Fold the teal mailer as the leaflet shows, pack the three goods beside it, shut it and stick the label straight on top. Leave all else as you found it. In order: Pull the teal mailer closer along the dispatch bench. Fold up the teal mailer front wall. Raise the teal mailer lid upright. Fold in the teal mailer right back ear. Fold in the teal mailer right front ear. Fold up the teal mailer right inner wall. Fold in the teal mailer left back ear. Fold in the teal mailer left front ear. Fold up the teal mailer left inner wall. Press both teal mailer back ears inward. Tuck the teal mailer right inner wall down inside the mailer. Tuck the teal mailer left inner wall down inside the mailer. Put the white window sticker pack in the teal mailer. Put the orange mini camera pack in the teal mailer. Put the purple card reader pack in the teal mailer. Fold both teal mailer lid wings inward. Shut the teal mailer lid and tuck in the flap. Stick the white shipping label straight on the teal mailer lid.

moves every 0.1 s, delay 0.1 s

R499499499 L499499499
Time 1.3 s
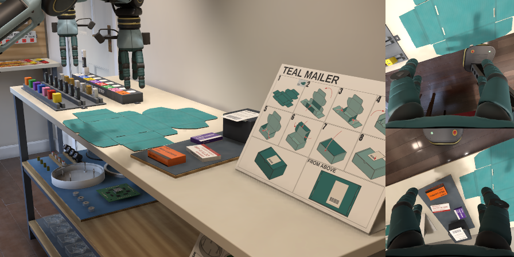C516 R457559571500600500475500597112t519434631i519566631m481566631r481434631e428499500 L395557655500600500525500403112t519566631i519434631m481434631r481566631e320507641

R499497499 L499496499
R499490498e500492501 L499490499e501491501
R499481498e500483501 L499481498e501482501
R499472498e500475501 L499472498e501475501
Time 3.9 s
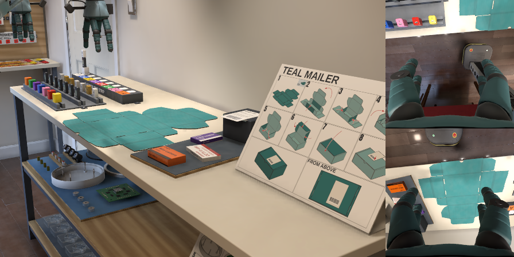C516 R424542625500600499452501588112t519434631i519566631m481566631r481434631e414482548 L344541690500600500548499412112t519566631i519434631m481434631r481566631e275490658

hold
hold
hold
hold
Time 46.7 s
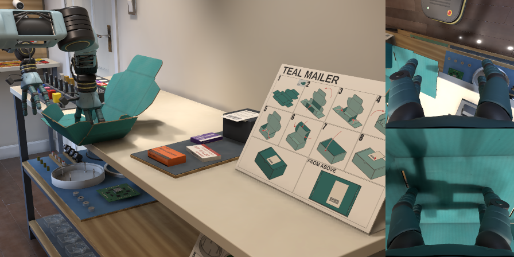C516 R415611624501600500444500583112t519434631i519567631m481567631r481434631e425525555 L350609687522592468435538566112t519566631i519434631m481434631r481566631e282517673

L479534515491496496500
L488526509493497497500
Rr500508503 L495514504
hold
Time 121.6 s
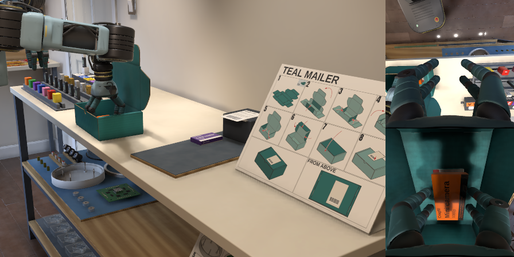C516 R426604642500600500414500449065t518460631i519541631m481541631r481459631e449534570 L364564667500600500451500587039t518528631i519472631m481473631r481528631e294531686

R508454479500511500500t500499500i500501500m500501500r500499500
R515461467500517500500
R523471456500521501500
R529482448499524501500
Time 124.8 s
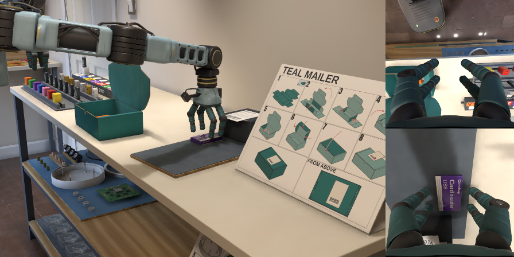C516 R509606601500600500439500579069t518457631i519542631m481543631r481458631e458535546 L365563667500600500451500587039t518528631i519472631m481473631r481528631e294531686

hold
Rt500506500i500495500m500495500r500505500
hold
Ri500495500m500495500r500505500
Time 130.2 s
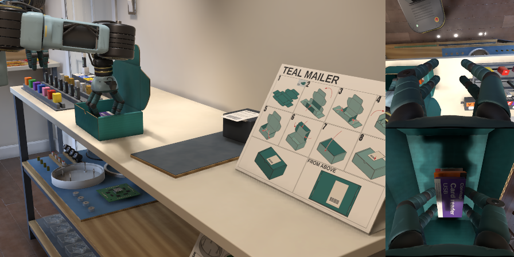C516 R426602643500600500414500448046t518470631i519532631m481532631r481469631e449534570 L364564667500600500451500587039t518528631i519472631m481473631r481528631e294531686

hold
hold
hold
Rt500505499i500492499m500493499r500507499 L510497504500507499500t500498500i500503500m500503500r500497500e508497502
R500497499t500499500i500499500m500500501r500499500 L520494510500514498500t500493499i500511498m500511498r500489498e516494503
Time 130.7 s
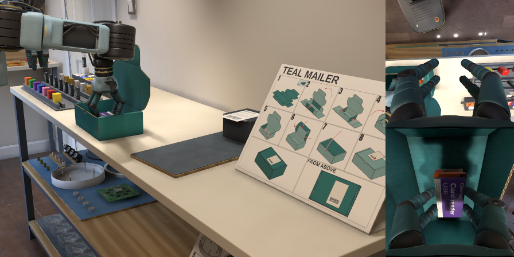C516 R426602642500600500414500448046t518469631i519532631m481532631r481469631e449534570 L365563667500600500452500588039t518528631i519473631m481473631r481527631e294531686

R500483497t500498500i500502500m500502500r500498500 L528492515500519497500t500497499i500504499m500504499r500496499e522494504
R501468495500499500500t500496500i500504500m500504500r500496500 L530492516501521497500t500491498i500512497m500512497r500488497e523496504
R503457489501498501500t500494500i500506500m500505499r500494500 L530492516501522496500t500502501i500496501m500496501r500504501e523496503
R505453481502497501500t500499501i500501500m500495500r500505500 L530491516501522496500e521490503
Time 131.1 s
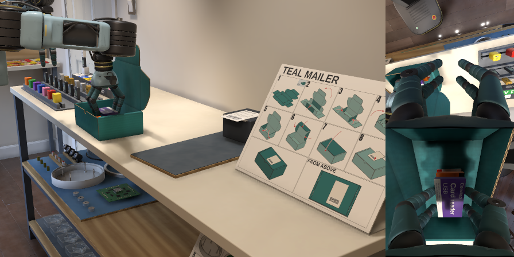C516 R426594641500600501415500448054t518465631i519536631m481535631r481465631e451530568 L375561673503600499474502597023t518521630i519482629m481482629r481519629e302529687

R509454472503496502500m500491500r500505500 L530491516501522496500
R513455465503495502500t500502500i500497500m500498500r500502500 L530491516501522496500r500503501
R519456462504494502500t500507499i500490499m500494499r500507499 L530491516501522496500
R523457462504493503500t500505500i500490500m500495500r500505500 L530491516501523496500
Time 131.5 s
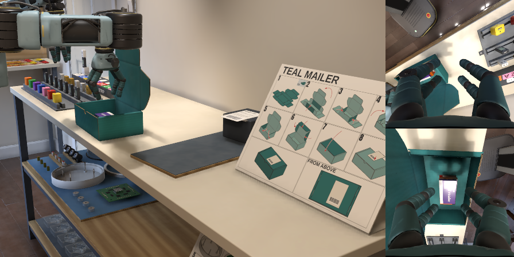C516 R430578631498600505418501443051t518467631i519534631m481531631r481469631e456525556 L385558679507600498500502600034t518525631i519475631m481475631r481525631e309527688

R526458462504493503500t500505500i500495500m500495500r500505500 L530491516501523496500
R528459463504493503500t500505500i500495500m500497500r500503500e507484454 L530491516501523496500
R529459463504493503500t500503499m500497499r500504499e504485455 L530492516501522496500
R529459463504493503500t500506499i500490498m500491498r500510498 L530492517501522496500
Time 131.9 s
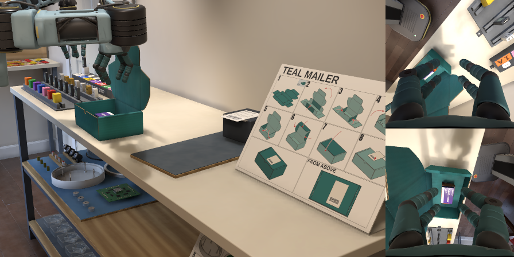C516 R439564619494599511423502437037t518473631i519526631m481526631r481474631e460520539 L396555685510599496527502596034t518525631i519475631m481475631r481525631e318525687

R529459463504494503500t500501500i500498500m500497500r500503500 L529492517501522496500
R527461465503494502500t500505500i500493499m500493499r500507499 L529492517501522496500
R519472475502496501500t500499501i500503501m500504501r500496501 L529492517501522496500
R510485486501497501500 L530491517501522496500
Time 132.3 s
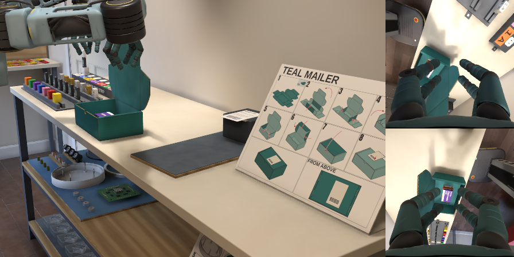C516 R449551608491598515427503432028t518477631i519521630m481520630r481480630e459517526 L406553691512599493551500586034t518525631i519475631m481475631r481525631e327523685

L530491517500522497500
L528492517501520497500
R499500500 L519495511501514497500
Rr500499500 L509497505
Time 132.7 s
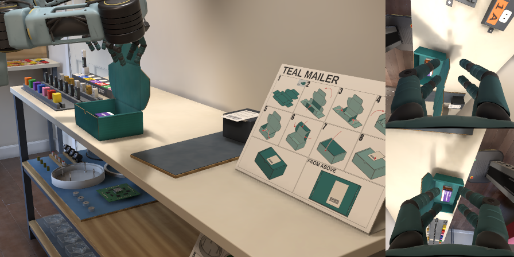C516 R450550607490598515428503431033t518475631i519524631m481524631r481476631e459517525 L416550696513599489570498571034t518525631i519475631m481475631r481525631e338519681

hold
hold
hold
L499500500500500500500
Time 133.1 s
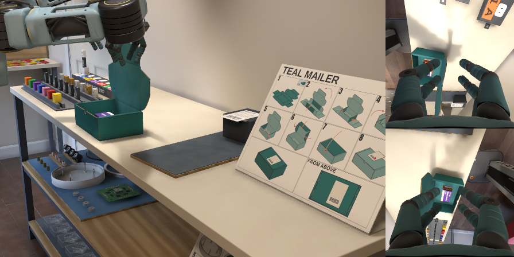C516 R449550606490598515428503431033t518475631i519524631m481525631r481475631e459517525 L417550697514598490571497570034t518525631i519475631m481475631r481525631e339519681

hold
hold
R498500500
hold
hold
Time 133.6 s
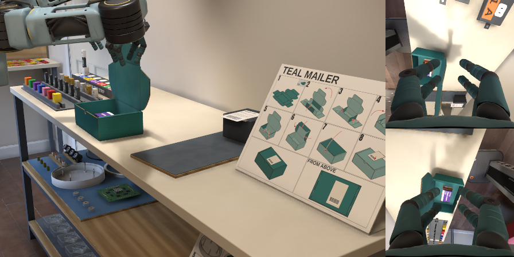C516 R449550607490598515428503431033t518475631i519524631m481525631r481475631e459517525 L417550697514598490571497570034t518525631i519475631m481475631r481525631e339519681

R499499500 L499499499
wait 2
B499503495
B495512481
B490525463
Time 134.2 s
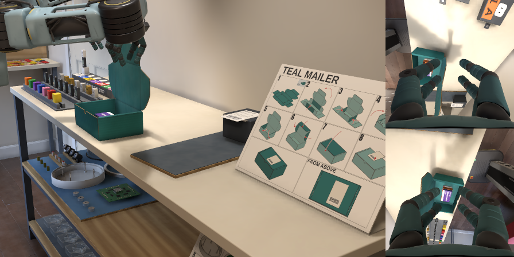C516 R449550606490598515427503432033t518475631i519524631m481525631r481475631e456517523 L418550696514598490572497569034t518525631i519475631m481475631r481525631e340519681

B485535448
B484540441
B485538443
B488531454
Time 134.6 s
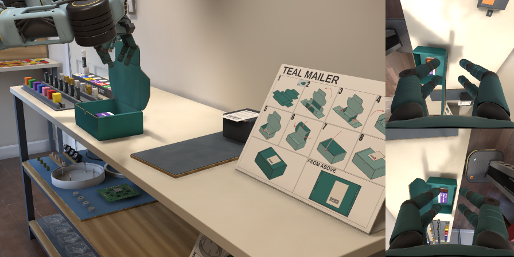C516 R439550595493598516418503443033t518475631i519525631m481525631r481475631e434517512 L421550689513598488581497558034t518525631i519475631m481475631r481525631e343519687

B492519472
hold
hold
hold
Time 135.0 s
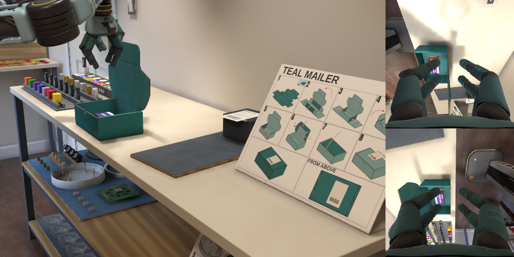C516 R435550592494598516414503449033t518475631i519525631m481525631r481475631e426517510 L424550687512598487585497552034t518525631i519475631m481475631r481525631e345519688

hold
hold
hold
hold
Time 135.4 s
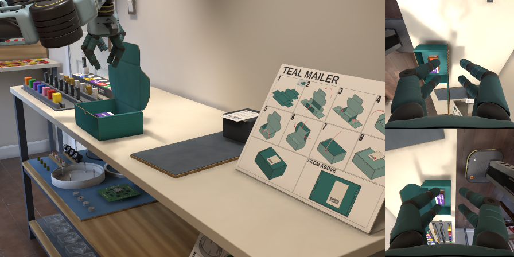C516 R435550591493598517414503449033t518475631i519525631m481525631r481475631e426517509 L424550686512598487585497552034t518525631i519475631m481475631r481525631e344519688

hold
hold
hold
hold
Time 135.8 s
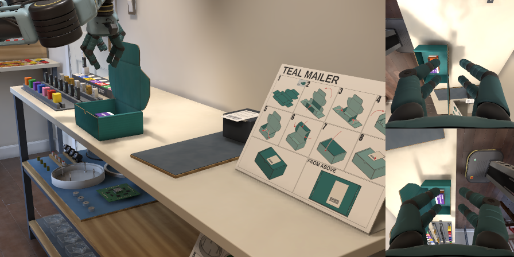C516 R435550591493598517414503449033t518475631i519525631m481525631r481475631e426517510 L424550686511598487585497552034t518525631i519475631m481475631r481525631e344519688

hold
R512499515 L499516496501500502500
R526499530 L500533492502499503500
R536499543500501499500 L501546491501499504500
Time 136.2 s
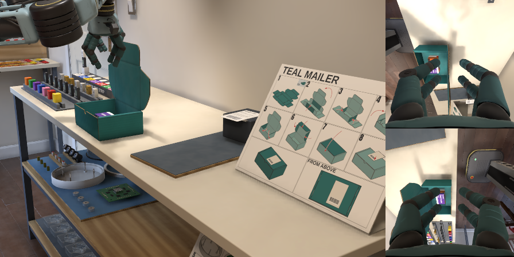C516 R439550595493598517414503449033t518475631i519525631m481525631r481475631e428517514 L424554685510599488585498552034t518525631i519475631m481475631r481525631e345521688

R539500546 L501548494501500504500t500494500i500505500m500505500r500495500
R539500545 L500547495500500504500
R538502542 L499542495500500503500t500494500i500505500m500505500r500495500
R535506537 L499529496500500502500t500494500i500505500m500505500r500495500
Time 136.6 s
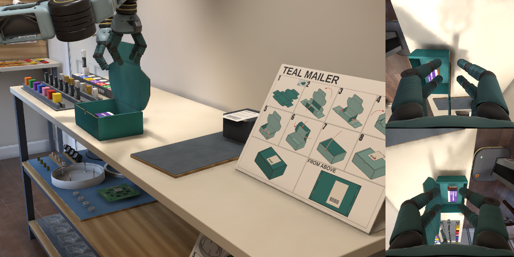C516 R453550611493598516414502449033t518475631i519525631m481525631r481475631e431515532 L425571683505599488585502553024t518520631i519479631m481479631r481521631e346527687

R531513532499500498500 Lt500494500i500505500m500505500r500495500
R522522525498500499500 Lt500494500i500505500m500505500r500495500
R512530518497500499500 Lt500494500i500505500m500505500r500495500
R504537512496500500500 Lt500494500i500505500m500505500r500495500
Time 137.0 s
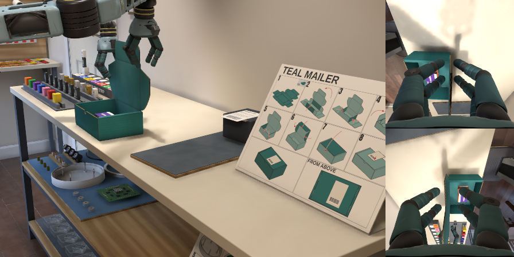C516 R462557620493599514414501449033t518475631i519525631m481525631r481475631e430516546 L425575683504599489585502553012t518513632i519484631m481485631r481515631e346529687

R499541507496500500500t500506500i500495500m500495500r500505500 Lt500494500i500505500m500505500r500495500
R497543504497500501500 Lt500494500i500505500m500505500r500495500
R496540502498500501500t500506500i500495500 Lt500495499i500505500m500505500r500495500
R497528501t500506500i500495500m500495500r500505500 Li500505500m500505500r500495500
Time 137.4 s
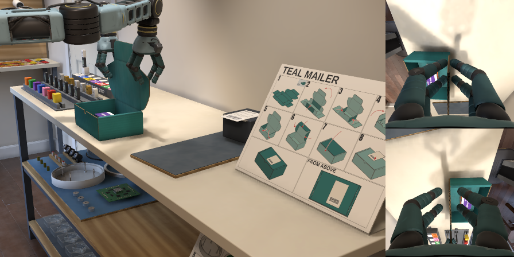C516 R461571622492599510414498449024t518481631i519520631m481520631r481479631e429522549 L425575683504599489585502553001t518507632i519490631m481490631r481510631e346529687

Rt500506500i500495500m500496500r500505500 Lt500499499i500500499m500500499r500495500
Rt500506500i500495500m500496500r500505500 Lt500495498i500506498m500505498r500495498
R499500499t500506500i500495500m500496500r500505500 Lt500489495i500514493m500514493r500488493
Rt500506500i500495500m500496500r500505500 Lt500484492i500522489m500522489r500481489
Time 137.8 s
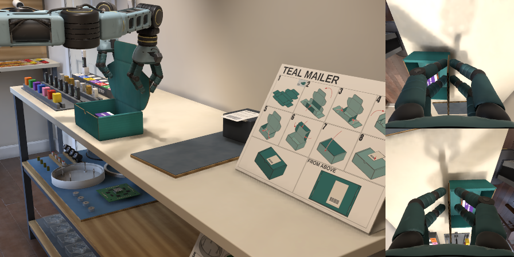C516 R461575623492599509414497449011t518488631i519515631m481516631r481485631e429524550 L425575683504599488585502553000t518505631i519491631m481491631r481506631e346529687

Rt500506500i500495500m500496500r500505500 Li500522488m500522488r500481489
Rt500506500i500495500m500496500r500505500
Ri500495500m500496500r500505500
Rt500501499i500495500m500496500r500505500
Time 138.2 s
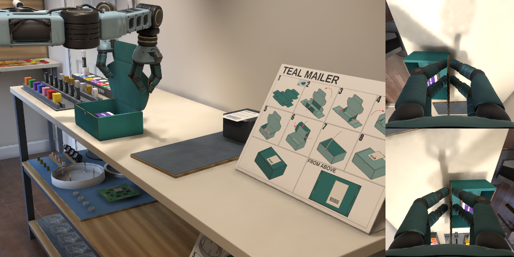C516 R461575623492599509414498449001t518494632i519510631m481512631r481490631e429524550 L425575683504599489585502553000t518505631i519491631m481492631r481506630e346529687

Ri500500499m500496500r500505500
Ri500500499m500496500r500504500
Ri500497499m500499500r500501500
Rt500507497i500488496m500492496r500508496
Rt500512494i500480491m500484491r500517491
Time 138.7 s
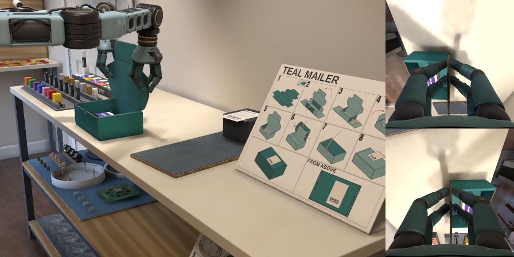C516 R461575623492599509414498449000t518493631i519509631m481509631r481493631e429524550 L425575683504599489585502553000t518505631i519491631m481492631r481506630e346529687

Rt500515492i500477487m500479488r500522487
Ri500478488
Rt500514493
R498499499r500520488
R498499498 L498499500
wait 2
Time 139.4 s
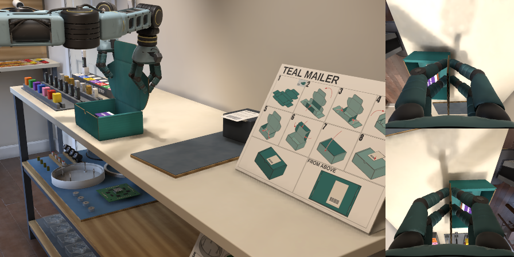C516 R461575623492599509414498449000t518494630i519508631m481508630r481494630e429524549 L425575683504599488585502552000t518505631i519491631m481492631r481506630e346529687

hold
R495499497500512499500 L495499497500488499500
R491499495500524499500 L491499494501476499500
R487499494500534499500 L488499491501466499500
R485499494501538499500 L488499489501462499500
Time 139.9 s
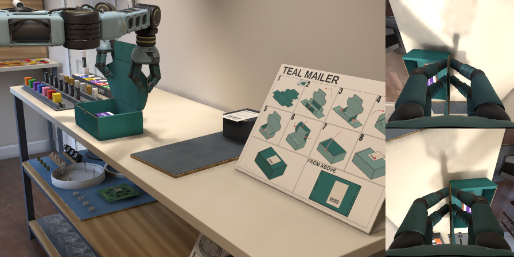C516 R460575622494599510407498464000t518494630i519507631m481508630r481495630e430524545 L423575682507599490576501565000t518505631i519492631m481492631r481506630e342530689

R484499496502539499500 L489500488500461498500
R484500497502539500500 L491500487499460498500
R484500499503539500500e501498488 L492501486498460497500
R483501500504539500500e501497490 L492501485497460496500
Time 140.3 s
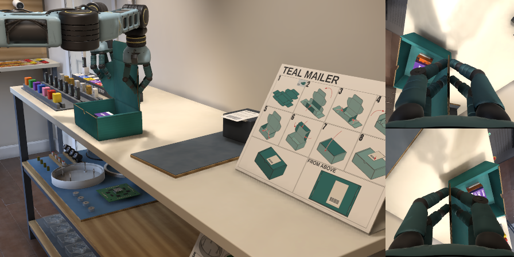C516 R455575621501599513400500509000t518494630i519507631m481508630r481495630e431524540 L420575678513599495539500592000t518505631i519492631m481492631r481505630e338532692

R483501501506540500500 L493501485497461494500
R483501502508539500500 L494502484496461493500
R483502503510539500500 L495502484495461491500
R484503504512538500500 L496503484495462490500
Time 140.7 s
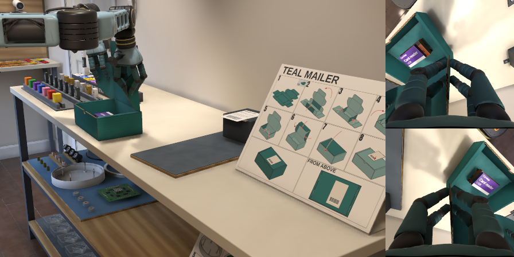C516 R450575621509598518415498552000t518494630i519507631m481508630r481495630e431524535 L418575673521598500493502600000t518505631i519492631m481492631r481506630e334535694

R484504505514538500500 L497504484494462488500
R485505504516535499500 L497505485493465486500
R486507500520523497500 L493507487493477481500
R487510495523509494500 L489510490495492477500
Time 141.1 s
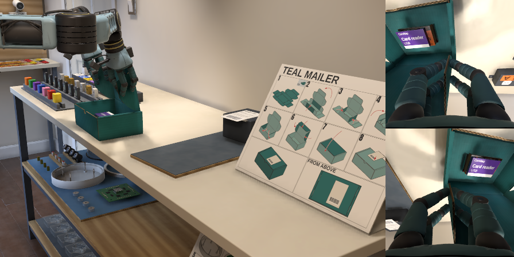C516 R445577623520594527444488582000t518494630i519507631m481508630r481495630e431526530 L418577668534594505453512587000t518505631i519491631m481492631r481506630e328539696

R487512491525497491500 L486512492497503473500
R487514490526492489500 L485514493498508472500
R488515490525491488500 L486515494499509473500
R489515492523491488500t500513494m500478488 L488515494501509475500r500483491
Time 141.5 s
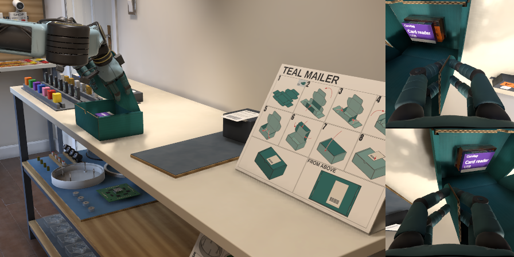C516 R441581621529580553442471576000t518495630i519508631m481509631r481495630e427532514 L414581666561580501460529587000t518504630i519491631m481492631r481505630e310544700

R491514493518492487500e483522469 L490514495503508478500
R492514494513494486500e484525478 L491513495506506482500t500487493i500523487r500484491
R493512495505497484500e488526489 L492512496511503488500e482517493
R495510496499500484500e492524498 L494510497514500493500m500523487e493522490
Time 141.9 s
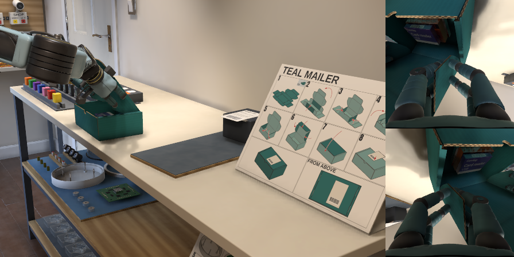C516 R439585619535562570431467564000t518495630i519509632m481509631r481495630e422540505 L411585665578562499475533591000t518504630i519490631m481491631r481505630e299548699

R497506497497502488500t500512495i500477487m500477487r500518490 L496506498512499497500
hold
hold
R500500500500500499500 Lt500488494i500524486
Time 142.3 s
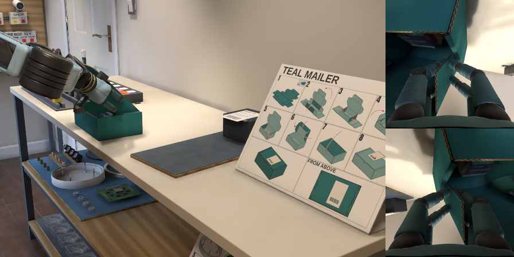C516 R438587618543559568428477565000t518495630i519509632m481509631r481495630e421544505 L410587664581559507476523594000t518504630i519490631m481492631r481505630e298552697

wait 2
Rt500509496i500482491m500482490r500514493
Rt500503499i500494497m500494497r500505498
Rt500499500i500501500m500501500r500499500
Rt500497500i500503500m500503500r500497500
Rt500495500i500504500m500505500r500495500
Rt500488500i500509499m500510499r500488500
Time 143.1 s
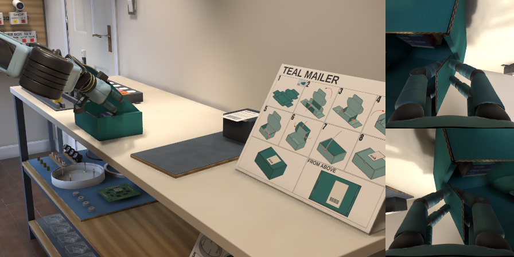C516 R438587618543559568428478565002t518493630i519511632m481512631r481493630e421544505 L410587664581559507476522594000t518504630i519490631m481492631r481505630e299552697

Rt500487500i500507499m500507499r500488500 L500500499m500523486r500485492
Rt500491501m500503500r500492501
Rt500497501i500501500r500497501
Rt500501501
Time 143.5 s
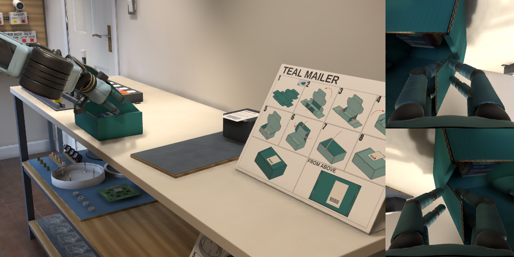C516 R438587618543559568428478565022t518481631i519518631m481518631r481482631e421544505 L410587664581559507476522594000t518504630i519490631m481492631r481505630e299552697

hold
Li500525485
R498499498501499501500
R490492491502496504500e494496486
R481483482504492508500e487490472
R480475471501491511500e484479463
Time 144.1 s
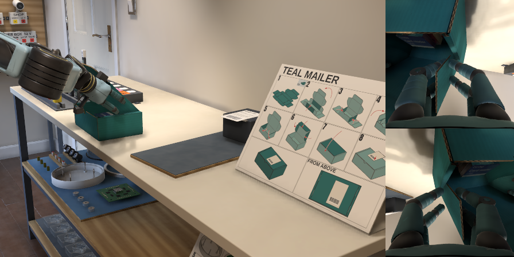C516 R436586617540559570427475563020t518482631i519518631m481518631r481482631e419543501 L410587664581559507476522594000t518504630i519490631m481492631r481505630e299552697

R485470465497491512500
R495465462489491508500
R503461463483490502500 Lt500488495r500487494
R504457470478487495500i500499499m500488497
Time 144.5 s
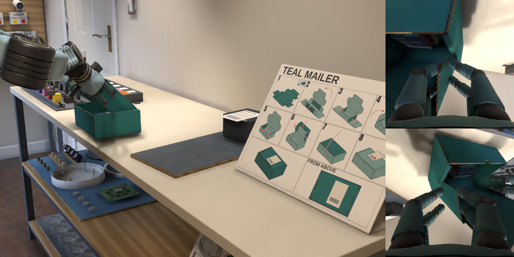C516 R431576606525567570424470557022t518482631i519520632m481533634r481482631e414532491 L410587663581559506477523595000t518503630i519490631m481490631r481503629e299552697

R498456480476483491500m500488497 Lt500487493i500522488m500522488r500483490
R490458494475480487500m500496499
R485460503475479485500t500506500i500495500m500494500r500505500
R481461508475478484500
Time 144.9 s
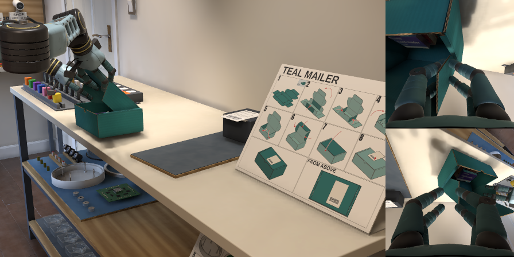C516 R431562599522581554412493546019t518482631i519518631m481517631r481482631e419528496 L410587664581559507476522594000t518503630i519490631m481490631r481504629e299552697

R479462511476478483500t500506500m500495500r500505500
R477466515477477482500t500506500i500495500m500494500r500505500
R474471521479477481500t500506500i500495500m500495500r500505500
R471481531481477480500t500506500i500495500m500495500r500505500e517479571
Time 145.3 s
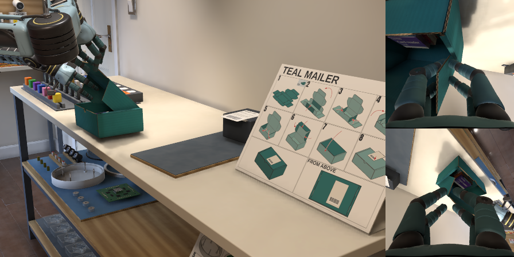C516 R424550603527589536404521520006t518490632i519512631m481511631r481488631e428523515 L410587664581559507476522594000t518503630i519490631m481490631r481504629e299552697

R467490540484477479500t500505500i500495500m500495500r500505500e511478573
R464497547487476478500i500495500m500495500r500505500e502471574
R463502550489475477500t500502499i500499499m500499499r500501499e494468571
R464505550491476477500t500509495i500487494m500487494r500513494
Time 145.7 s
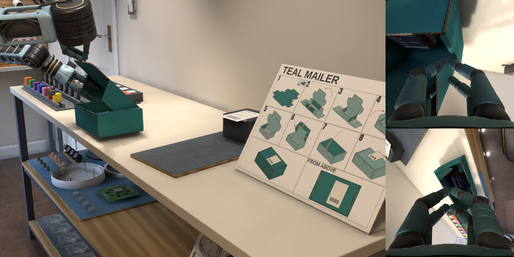C516 R413547616540587529412545487000t518495632i519508632m481507632r481493632e430514540 L410587664581559507476522594000t518503630i519490631m481490631r481504629e299552697

R468508548493478477500t500504498i500494498m500494498r500506498
R476514543497484478500t500504498i500494498m500494498r500505498
R484518536501489480500m500495498r500505498
R492515523503494487500t500503499i500495498
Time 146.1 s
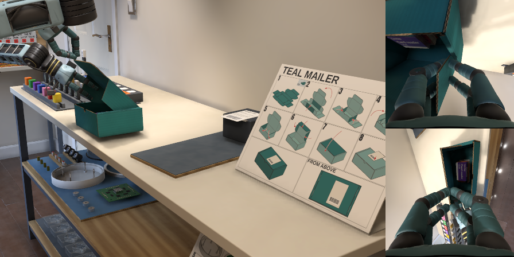C516 R404550633556576533433565464000t518496631i519508631m481506631r481493631e424509560 L410587664581559507476522594000t518503630i519490631m481490631r481504629e299552697

Rr500505498
hold
Rm500496498
R500500498501500500500
